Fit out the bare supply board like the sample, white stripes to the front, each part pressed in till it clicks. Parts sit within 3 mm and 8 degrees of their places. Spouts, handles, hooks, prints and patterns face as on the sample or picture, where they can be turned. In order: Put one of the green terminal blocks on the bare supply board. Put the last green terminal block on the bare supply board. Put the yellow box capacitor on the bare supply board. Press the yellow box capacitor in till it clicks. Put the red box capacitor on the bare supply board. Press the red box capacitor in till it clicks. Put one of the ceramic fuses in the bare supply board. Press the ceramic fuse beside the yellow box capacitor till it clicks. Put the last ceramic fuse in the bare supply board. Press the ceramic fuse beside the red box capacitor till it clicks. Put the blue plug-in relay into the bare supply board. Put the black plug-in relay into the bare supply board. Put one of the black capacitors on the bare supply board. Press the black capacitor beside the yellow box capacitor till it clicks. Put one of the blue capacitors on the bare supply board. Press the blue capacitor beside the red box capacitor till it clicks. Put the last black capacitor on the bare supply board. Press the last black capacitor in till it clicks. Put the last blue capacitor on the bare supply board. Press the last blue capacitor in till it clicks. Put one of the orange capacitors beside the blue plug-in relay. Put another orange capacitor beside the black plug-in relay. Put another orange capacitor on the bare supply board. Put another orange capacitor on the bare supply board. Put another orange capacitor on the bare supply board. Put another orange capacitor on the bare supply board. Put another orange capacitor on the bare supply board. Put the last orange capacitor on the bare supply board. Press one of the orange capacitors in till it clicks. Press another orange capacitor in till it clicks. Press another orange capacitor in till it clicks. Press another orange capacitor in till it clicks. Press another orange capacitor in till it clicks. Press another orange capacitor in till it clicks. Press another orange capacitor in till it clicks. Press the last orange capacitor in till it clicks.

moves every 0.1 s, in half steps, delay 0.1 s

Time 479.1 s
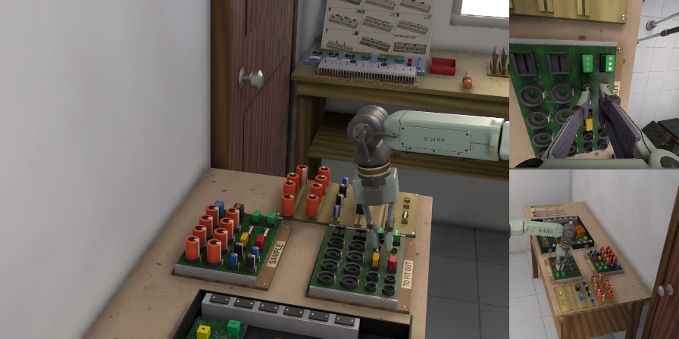C526 R569691561517598495595482476014e643625531

R505524498
R505530498
R508538497
R510538498
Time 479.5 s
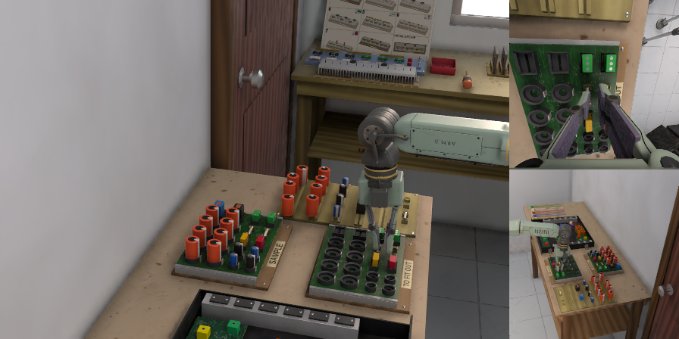C526 R569692561512599497596487476014e645626529

R511540496
hold
R508530497
R505514498
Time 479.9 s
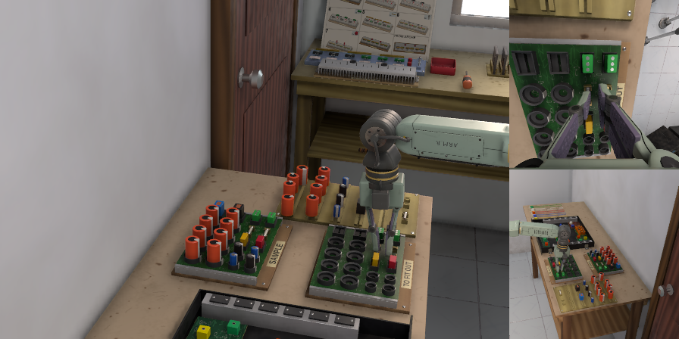C526 R569692561510599497597489476013e646627528

R503506499
R501506498
hold
hold
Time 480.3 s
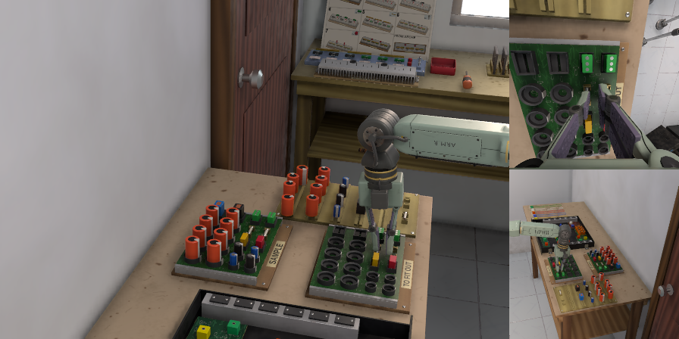C526 R569692561513599497596487476014e645627529

R504488502499496497500
R505470504500488496500
R509464515500468496500e497492505
R517470525499446493500e497500501
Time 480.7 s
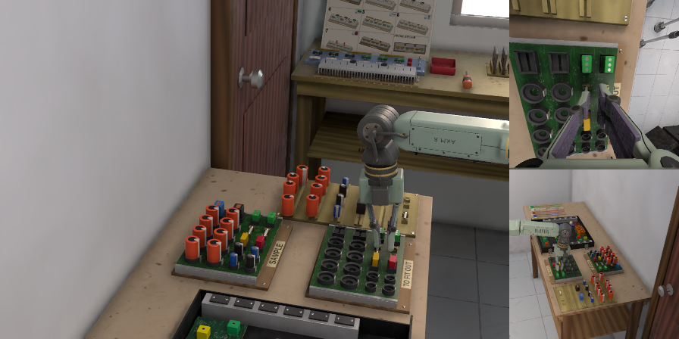C526 R570689561514599497597486480014e645625530

R522484534500426491500e502496501
R525494542502412492500e508504493
R525500542503408493500e516510485
R525502542505408494500e522520477
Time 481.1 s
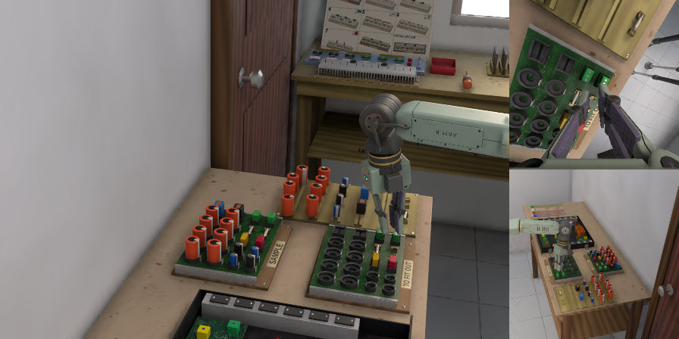C526 R574685569518598506593481531014e646625529

R526500545506406492500e527520475
R524500544507408494500e532520473
R524500544509406495500e541514473
R524500544509408495500e547504475
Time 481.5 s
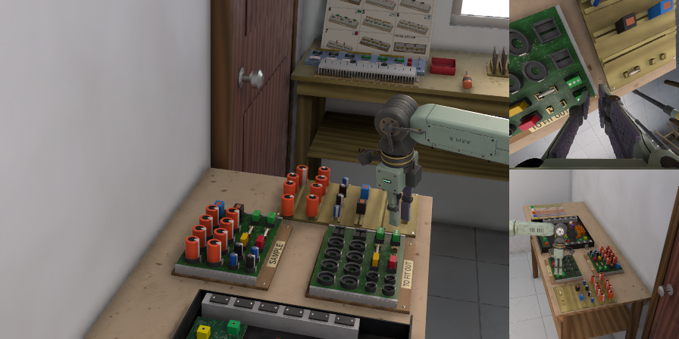C526 R579685578513597521552475582014e652628524

R523500541508408497500e548504476
R523500541509408500500e553494480
R523500541508406502500e552496482
R523498541508406502500e543496487
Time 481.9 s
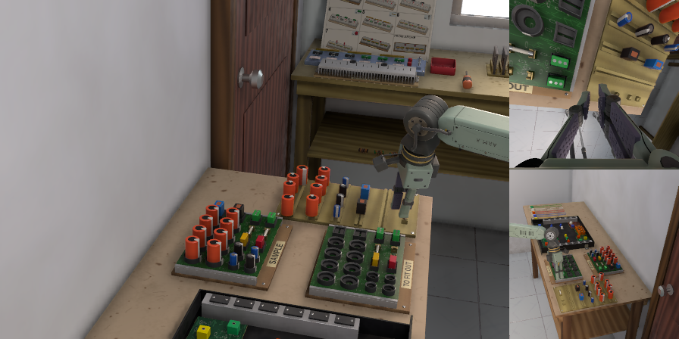C526 R585685587496595530487469594014e663628519

R523498541509408504500e537480497
R523500541509406504500e533452511
R524510540506410505500e509464513
R522518534505420504500e485488509
